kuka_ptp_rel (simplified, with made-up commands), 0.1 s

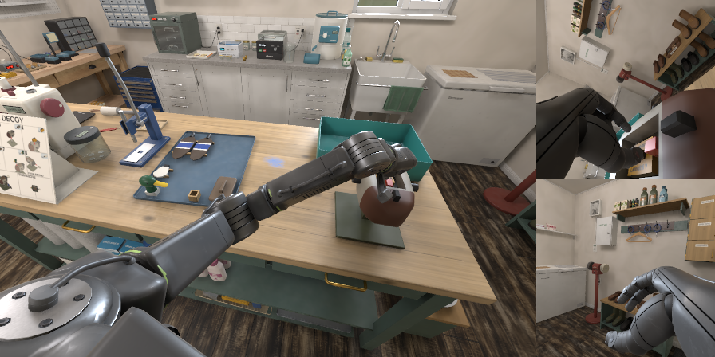R joints -16 37 19 131 -2 -53 82, 487 -414 1079, 79 8 -61, 45 -76 48, 34, tips 12 16 104, 20 62 105, 5 62 105, -8 33 55, -18 32 50. L joints 57 8 -48 89 25 -63 1, 636 -63 1114, 51 -3 -86, -57 73 -36, 13, tips 12 -22 104, 13 -57 105, 5 -37 59, -8 -35 54, -18 -33 49. Torso joints 797. Base. Head 27 42. Camera 128 36 1473, 66 34 -67, 45 -89 0

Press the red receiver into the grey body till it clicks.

R: PTP_REL {A1 0.05, A2 0.08, A3 0.03, A4 0.06, A5 0.10, A6 -0.12, A7 -0.01}
R: GRIP(33.5)
L: PTP_REL {A1 -0.78, A2 0.19, A3 0.23, A4 0.64, A5 -1.76, A6 0.43, A7 7.11}
L: GRIP(13.1)
L: SET_middle({middle_x -0.1, middle_y 0.1, middle_z 1.0})
